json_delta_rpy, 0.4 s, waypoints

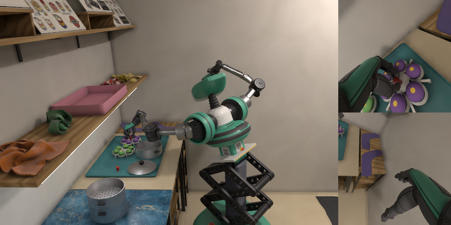R 416 -326 344, 1 0 -100, 100 0 1, 96, tips 15 -12 123, 21 106 124, 4 106 125, -13 107 122, -28 104 102. L 762 220 51, 6 1 -100, -87 -49 -6, 12, tips 14 -32 124, 23 -59 125, 6 -60 124, -10 -43 56, -22 -42 51. Base. Camera -886 1450 885, 67 -68 -31, -73 -68 -8

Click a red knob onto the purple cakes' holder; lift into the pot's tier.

{"right": {"position": {"x": 1.8, "y": 0.7, "z": -0.5}, "rotation": {"roll": 0.0, "pitch": 0.1, "yaw": 0.0}}, "left": {"position": {"x": -0.1, "y": 1.4, "z": -1.2}, "rotation": {"roll": 0.2, "pitch": 0.4, "yaw": 0.1}, "grip": 0.00, "thumb": {"thumb_x": 3.9, "thumb_y": -22.0, "thumb_z": -7.1}, "index": {"index_x": -2.5, "index_y": 14.0, "index_z": -5.6}, "middle": {"middle_x": -0.5, "middle_y": 10.2, "middle_z": -4.5}, "ring": {"ring_x": -0.1, "ring_y": -0.2, "ring_z": -0.4}, "little": {"little_x": 0.6, "little_y": 0.8, "little_z": 0.5}}}
